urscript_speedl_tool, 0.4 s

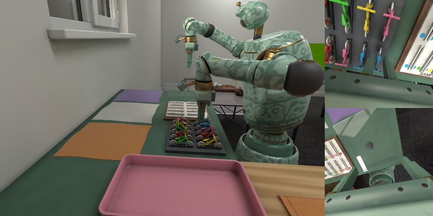R 162 148 1156, 0 100 0, 18 0 98, 110. L 153 300 690, 0 100 0, 9 0 100, 21. Base. Camera 346, 0 35 94, 100 -1 0

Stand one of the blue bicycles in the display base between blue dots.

speedl(in_tool([0.000, 0.000, 0.000, 0.00, 0.00, 0.00]), a=5) # right
rq_move(0) # right
speedl(in_tool([0.000, -0.001, 0.031, 0.00, 0.00, 0.00]), a=5) # left
rq_move(206) # left
set_base([0.000, 0.000, 0.000])
